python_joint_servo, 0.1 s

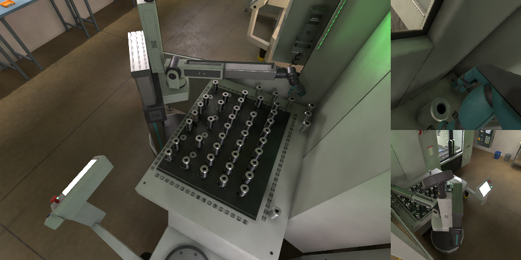R joints 21 93 316 0 -57 -1, 898 -315 126, -1 0 -100, 94 -35 -1, 66, tips 15 7 122, 24 88 123, 6 88 123, -9 32 78, -18 32 70. Torso joints 623. Base. Camera -73 -1179 1216, 13 55 -83, 97 -23 0
arm.servo_j([0.373, 1.627, 0.316, 0.009, -0.987, -0.018])
arm.gripper.move(0.066)
arm.move_thumb(0.015, 0.007, 0.122)
arm.move_index(0.024, 0.088, 0.123)
arm.move_middle(0.006, 0.088, 0.123)
arm.move_ring(-0.009, 0.032, 0.078)
arm.move_little(-0.018, 0.032, 0.070)
torso.move(0.623)
base.move(0.000, 0.000, 0.000)

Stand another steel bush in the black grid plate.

arm.servo_j([0.374, 1.626, 0.315, 0.010, -0.984, -0.017])
arm.gripper.move(0.065)
arm.move_little(-0.018, 0.032, 0.071)
